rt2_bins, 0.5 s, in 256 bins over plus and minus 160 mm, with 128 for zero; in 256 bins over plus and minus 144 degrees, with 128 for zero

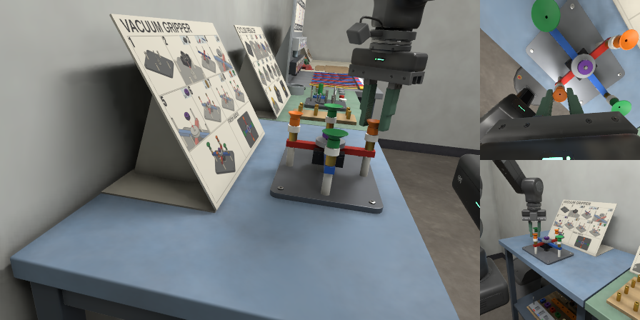R 374 69 115, 0 0 -100, 84 -55 0, 27. Camera 426 703 257, 27 -89 -36, -95 -31 5

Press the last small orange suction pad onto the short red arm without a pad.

0 128 128 128 128 128 128 8
